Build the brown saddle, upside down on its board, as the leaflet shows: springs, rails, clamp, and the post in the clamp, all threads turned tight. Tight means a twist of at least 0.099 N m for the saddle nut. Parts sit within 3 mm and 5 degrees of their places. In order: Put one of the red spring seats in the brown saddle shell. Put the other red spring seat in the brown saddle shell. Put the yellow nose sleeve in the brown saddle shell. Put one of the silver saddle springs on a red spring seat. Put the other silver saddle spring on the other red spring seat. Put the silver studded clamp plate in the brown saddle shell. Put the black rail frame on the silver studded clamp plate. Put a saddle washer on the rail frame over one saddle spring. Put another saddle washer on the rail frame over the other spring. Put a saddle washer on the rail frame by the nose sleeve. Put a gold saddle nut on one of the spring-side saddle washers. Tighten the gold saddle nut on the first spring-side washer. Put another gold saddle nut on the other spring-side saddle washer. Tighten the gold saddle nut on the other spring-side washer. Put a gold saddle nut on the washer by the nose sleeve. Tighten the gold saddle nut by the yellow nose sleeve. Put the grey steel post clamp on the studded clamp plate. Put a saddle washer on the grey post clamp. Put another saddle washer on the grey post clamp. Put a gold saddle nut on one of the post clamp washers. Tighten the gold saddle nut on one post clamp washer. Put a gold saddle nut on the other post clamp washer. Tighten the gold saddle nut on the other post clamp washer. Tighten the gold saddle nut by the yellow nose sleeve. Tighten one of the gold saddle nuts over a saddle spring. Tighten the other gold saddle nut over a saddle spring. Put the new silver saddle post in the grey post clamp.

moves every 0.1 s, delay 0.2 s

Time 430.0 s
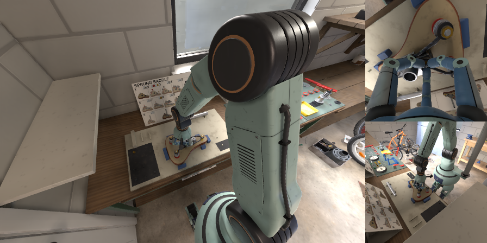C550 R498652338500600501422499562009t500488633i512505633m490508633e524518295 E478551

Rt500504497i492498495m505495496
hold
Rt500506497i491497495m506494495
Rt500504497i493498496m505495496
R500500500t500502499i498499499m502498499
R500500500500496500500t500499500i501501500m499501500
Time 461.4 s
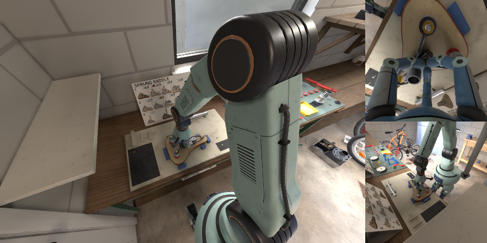C550 R498652338500600501443500582008t500488632i512503632m491508632e523519295 E478551

hold
Rt500509494i486495490m511490490
Rt500503498i495499497m504496497
R500500500500497500500t500499500i501501500m499501500
R500501500500483500500t500497500i503502500m497502500
R500501500500471500500t500497500
R500500500500478500500
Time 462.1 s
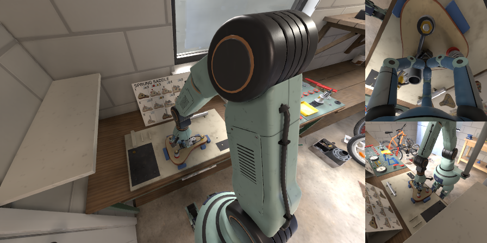C550 R498652338500600501444500583008t500488632i512503632m491508632e523519295 E478551

Ri501502500m498500500
Rt500499500i500502500m498499500
Ri499502500m499498500
hold
hold
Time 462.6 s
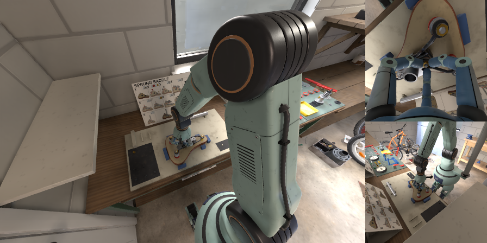C550 R498652338500600501423500563015t500485632i514507632m487509632e523519295 E478551

Rt500495500i504503500m496502500
hold
Ri503502500
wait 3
Rt500505500i496498500m504497500
R500500500500498500500
R500500500500489500500t500505500i496498500
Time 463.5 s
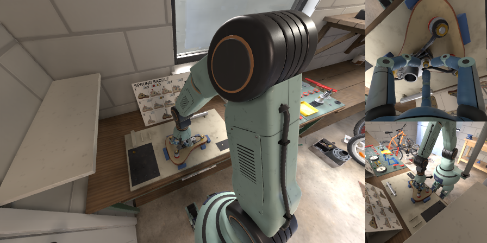C550 R498652338500600501423500563024t500480632i517510632m483510632e523519295 E478551

R500500500500481500500t500503498i495497497m505497497
R500500500500480500500t500501500i499499500m501500500
R500500500500482500500t500502498i495497497m505497497
R500500500500486500500t500498501i501501501m499501501
R500500500500491500500t500499501i501501501m499501501
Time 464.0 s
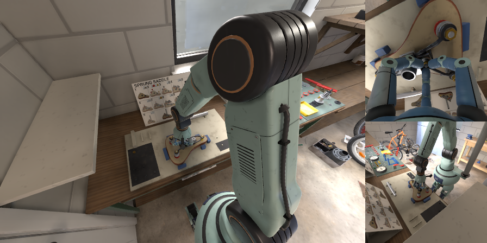C550 R498652338500600501410500544011t500486631i511507631m489507631e523519295 E478551

Rt500499502m498501502
hold
Rt500505501i496498501m504498501
Rt500505500
Rt500505500i496497500m505497500
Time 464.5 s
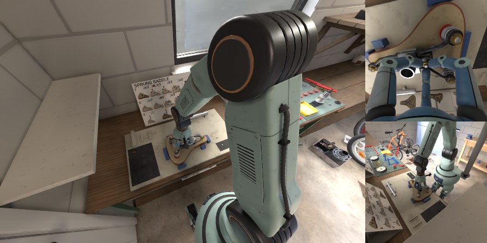C550 R498652338500600501405500531013t500485633i512507632m488507633e523519295 E478551

Rt500504497i495497496m505497496
Rm505497495
Ri495497495
hold
Rt500504497i494496496m506496496
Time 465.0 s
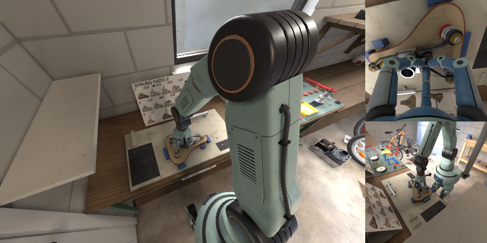C550 R498652338500600501405500531009t500488633i511506633m489506633e523519295 E478551

hold
Rt500505496i493496494m507495494
Rt500506496i492495494m508495494
hold
Rt500507495i490495493m509495493
R500500500500501500500i490494492m510494492
R500500500500507500500
R500500500500512500500t500509494i488493491m511493491
R500500500500508500500
R500500500500503500500i487493490m512492490
Rt500510493i486493489m513492489
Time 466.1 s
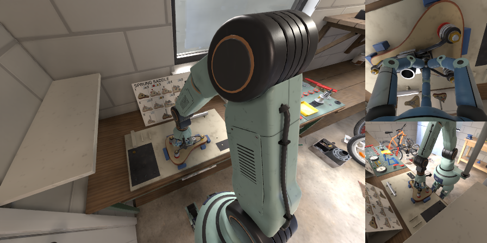C550 R498652338500600501408500540009t500488633i511506633m490507633e523519295 E478551

Ri485493488m514491488
R500500500500501500500t500511492i484492487
R500500500500507500500
R500500500500512500500t500512491i483491486m515490487
R500500500500509500500t500513491i483491485m516489486
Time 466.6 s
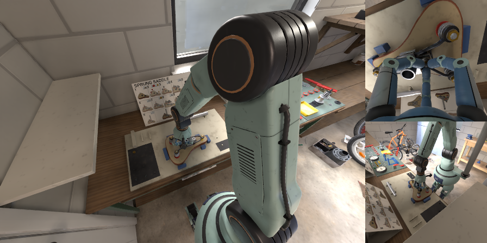C550 R498652338500600501409500542009t500488633i511506633m490507633e523519295 E478551

hold
Rt500514490i481491484m517489485
Ri481490483m518488484
R500501500500501500500
R500501500500507500500t500515488i480490481m519488482
R500500500500512500500
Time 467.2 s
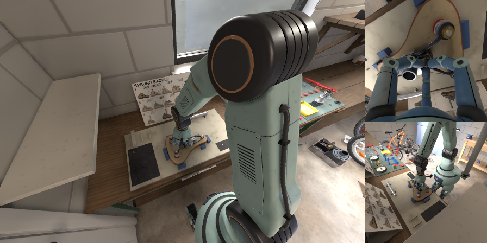C550 R498652338500600500415500552009t500488633i511506633m490507633e523519295 E478551

R500500500500509500500t500516488i478489480m520487481
hold
Rt500517487i477488479m521486480
Ri477488478m521486479
R500501500500502500500t500517486i476488477m522485478
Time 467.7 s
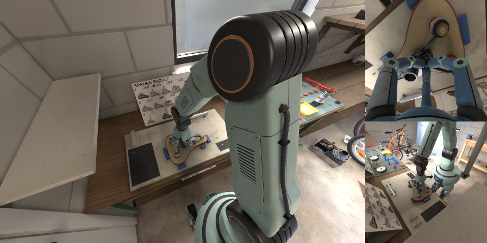C550 R498652338500600500422500562009t500488633i511506633m490507633e523519295 E478551

R500501500500507500500
R500501500500512500500t500518485i475487475m523485476
R500501500500509500500
hold
hold
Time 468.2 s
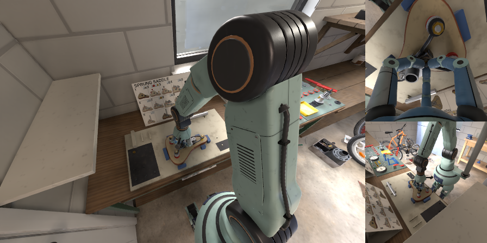C550 R498652338500600500429500571009t500488633i511506633m490507633e523519295 E478551

R500500500500507500500
R500500500500513500500
R500501500500510500500
hold
hold
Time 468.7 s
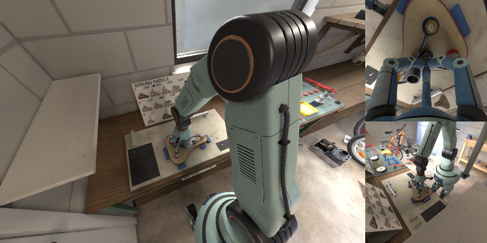C550 R498652338500600500438500579009t500488633i511506633m490507633e523519295 E478551

R500500500500506500500
R500500500500510500500
R500501500500507500500
hold
R500500500500501500500t500519485i474488474m523484476
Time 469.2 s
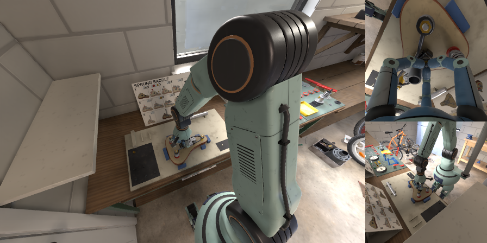C550 R498652338500600500446500584009t500488633i511506633m490507633e523519295 E478551

hold
Rt500515489i479490482m518487483
Rt500505497i492496495m507495495
R500501500500497500500t500499500i501500500m499500500
R500501500500482500500t500496500i503502500m497502500
R500501500500469500500t500494500i505503500m495503500
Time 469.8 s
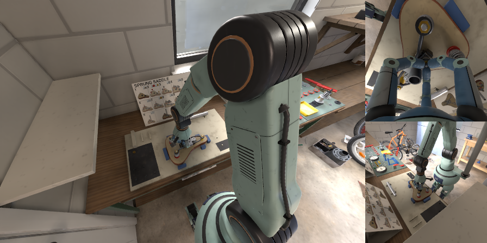C550 R498652338500600500447500585009t500488633i511506633m490507633e523519295 E478551

R500500500500476500500t500493500i506503500m494504500
R500500500500490500500t500496500i503502500m496502500
hold
hold
hold
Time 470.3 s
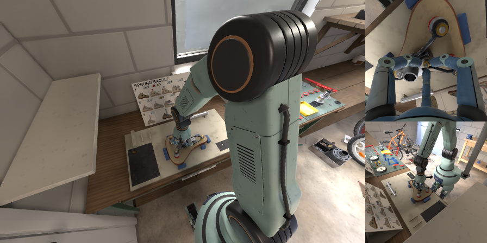C550 R498652338500600500422500563022t500481633i516509633m484510633e523519295 E478551

R500500500500496500500t500503499i497499499m502498499
R500500500500491500500t500508496i491495494m509494494
R500500500500490500500t500503499i496498498m504497498
R500500500500492500500t500507496i491494494m510494494
Rt500500501i500500501m500500501
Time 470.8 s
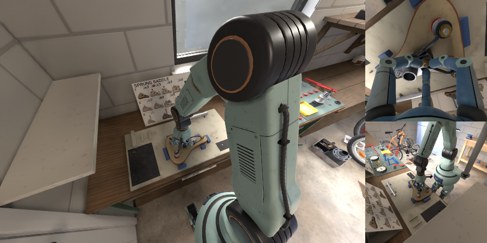C550 R498652338500600500417500556012t500485631i512507630m488507630e523519295 E478551

Rt500505498i494496497m506496497
Rt500498503i504503504m495503504
Rt500502503m498501504
Rt500502502m496502503
Rt500503502
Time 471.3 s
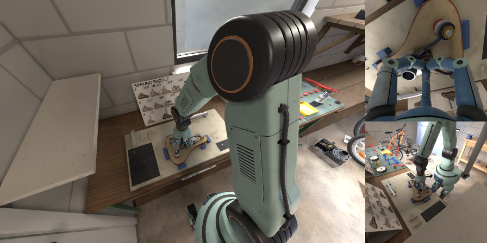C550 R498652338500600500414500552004t500489630i509504629m492504629e523519295 E478551

Rt500504501m498501501
Rt500501499i496497497m504498498
hold
Rt500501499i495497498m505497498
Rt500502499i497498499
Rt500503499i497499499m505498498
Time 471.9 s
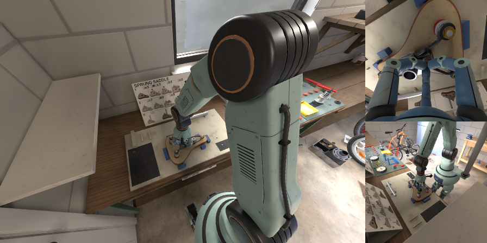C550 R498652338500600501415500552005t500492631i510506630m490506632e523519295 E478551

Ri496498497m506497496
Rt500504498
Ri495497496m507496495
hold
Rt500505497i493496495m509495494
hold
Rt500506496i492495494m510495493
hold
Rt500507496i491494493m511494492
Rt500508495i490494492m512493491
hold
Ri489493491m513492490
Rt500509494i488492490m514492489
hold
Rt500510493i487492489m515491488
hold
Rt500511492i486491487m516491486
hold
Rt500512492i485490486m517490485
hold
Rt500513491i484489485m518489484
Ri483489484m519489483
R500501500500502500500t500514490i483489483m519489482
R500501500500507500500i482488482m520488481
R500501500500510500500
R500501500500511500500t500515489i481488481m521487480
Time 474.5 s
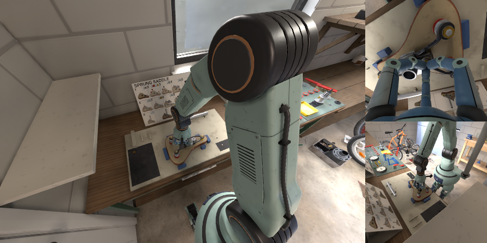C550 R498652338500600501415500553004t500492631i509505631m490505632e523519295 E478551

R500501499500511500500t500515488i480488480m521487479
R500501499500511500500t500516488i479488479m521486478
R500502499500512500500t500516487i479488478m522486477
R499502499500512500500
R499502499499511500500
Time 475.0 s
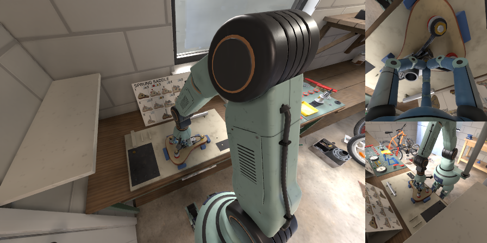C550 R498652338500600501427499568004t500491632i510504631m491506632e523518295 E478551

R500501500500511500500i479488478m518488481
R500502500500511500500
R499502500500512500500
R499502500500509500500
hold
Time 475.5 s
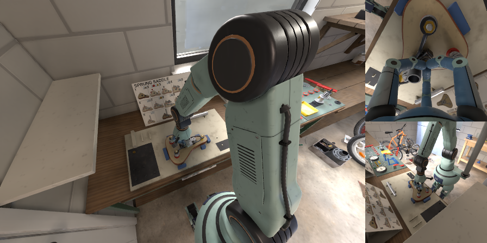C550 R498652338500600501442500582002t500492631i510503631m494505630e523518295 E478551

hold
R500500500i477489477m518487482
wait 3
R500500500
Ri477490476
hold
hold
Ri477490477m517488483
R500501500t500508494i487495490m509493492
R500502500500497500500t500499500i499500500m501500500
R500502500500481500500t500497500i502501500m498501500
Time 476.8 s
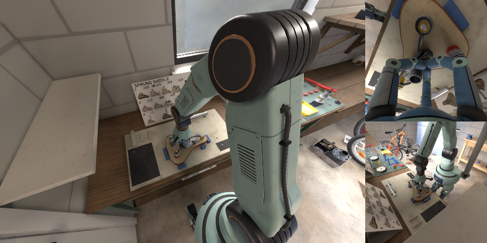C550 R498651338500600501449500586002t500492632i511503631m494505631e524518295 E478551

R500502500500467500500t500495500i504502500m496502500
R500502500500476500500t500489501i509506501m491505501
R500501500500491500500t500490501i506505501m490505501
Rt500492501i504505501m493503501
Rt500498500i500502501m497501501
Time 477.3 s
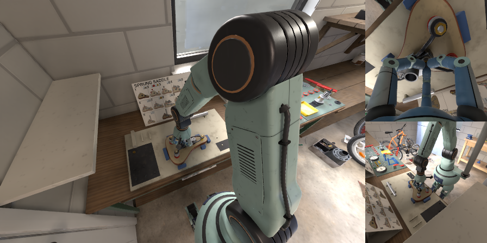C550 R498652338500600501425499566007t500489631i512504631m492506631e523519295 E478551

hold
hold
R499501500500497500500t500506500i496498500m504497500
R498501500500495500500t500504498i495498497m504497497
R499501500500495500500t500504500i496498500m503498500
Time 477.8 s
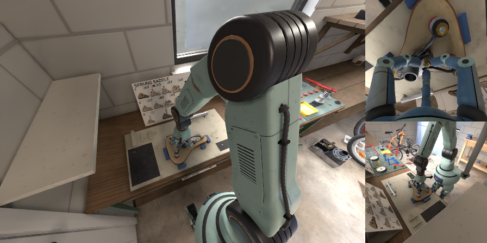C550 R498652338500600501423500563023t500480632i517509633m484510632e523519295 E478551

R500500500500496500500t500504498i494497496m505497497
Rt500501501i499500501m500500501
Rt500503498i495497497m505497497
Rt500506496i491495494m509495494
Rt500510493i486492489m514492489
hold
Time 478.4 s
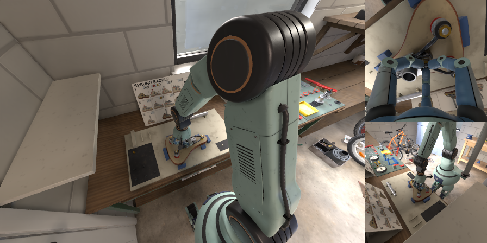C550 R498652338500600501419500558010t500486631i511506631m489507631e523519296 E478551

Rt500511493i485491488m515492488
Ri484491486m516491487
Rt500511492
Ri484490486
hold
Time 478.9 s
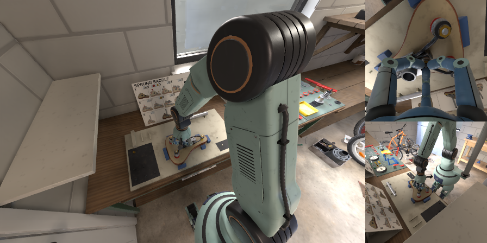C550 R498652338500600501418500558008t500488631i510506631m490506631e523519296 E478551

hold
hold
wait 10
R500501500500507500500
R500501500500512500500
R500500500500509500500
